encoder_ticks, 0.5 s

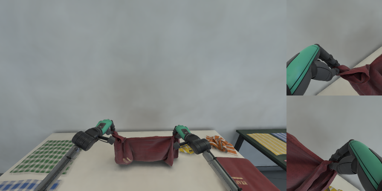R joints 15 25 -14 97 16 -37 12, 610 -218 1078, 52 8 -85, 84 13 53, 0, tips 15 43 125, 22 55 127, 2 50 126, -13 47 122, -27 49 109. L joints 16 31 -17 112 14 -50 24, 573 191 1146, 52 -8 -85, -84 13 -52, 0, tips 14 -40 124, 23 -52 126, 6 -52 126, -12 -46 122, -27 -48 109. Torso joints 454. Base. Head 0 20. Camera 94 0 1554, 94 0 -34, 0 -100 0
2221,2336,1885,3152,2236,1630,2188,0,15,43,125,22,55,127,2,50,126,-13,47,122,-27,49,109,2229,2405,1850,3326,2202,1482,2319,0,14,-40,124,23,-52,126,6,-52,126,-12,-46,122,-27,-48,109,454,0,0,2048,2048,2277

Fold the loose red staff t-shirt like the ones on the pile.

2222,2336,1885,3151,2236,1630,2188,0,20,79,105,19,32,116,5,38,120,-13,47,122,-27,50,109,2234,2406,1850,3325,2208,1474,2318,0,19,-76,106,19,-30,116,5,-40,120,-12,-46,122,-27,-48,109,454,0,0,2048,2048,2277
